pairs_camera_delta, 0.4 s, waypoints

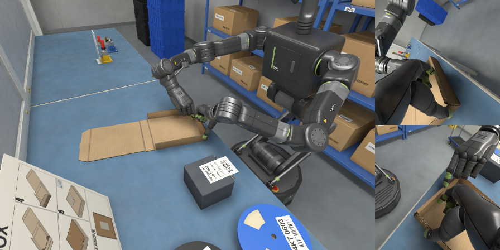R 2 -56 959, 14 62 77, 61 56 -56, 46, tips 16 3 124, 13 85 125, 6 43 73, -10 40 65, -21 39 58. L 62 6 867, -35 65 68, 11 75 -66, 62, tips 15 6 124, 15 -99 125, 6 -43 74, -10 -40 66, -22 -39 59. Base. Camera 1386, 2 -78 -62

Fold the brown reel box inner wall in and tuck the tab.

R: position x=+3 y=-2 z=+2 rotation rx=-0.1 ry=-1.9 rz=-2.8 grip=-1 thumb thumb_x=-1 thumb_y=+4 thumb_z=+0 index index_x=+2 index_y=+4 index_z=+0 middle middle_x=+0 middle_y=+0 middle_z=+0 ring ring_x=+0 ring_y=+0 ring_z=+0 little little_x=+0 little_y=+0 little_z=+0 | L: position x=-3 y=+4 z=+3 rotation rx=-0.6 ry=+0.1 rz=+0.1 grip=-15 thumb thumb_x=-4 thumb_y=-14 thumb_z=+1 index index_x=-1 index_y=+15 index_z=+2 middle middle_x=+0 middle_y=+0 middle_z=+0 ring ring_x=+0 ring_y=+0 ring_z=+0 little little_x=+0 little_y=+0 little_z=+0 | base forward=+0 left=+0 turn_left=+0.0
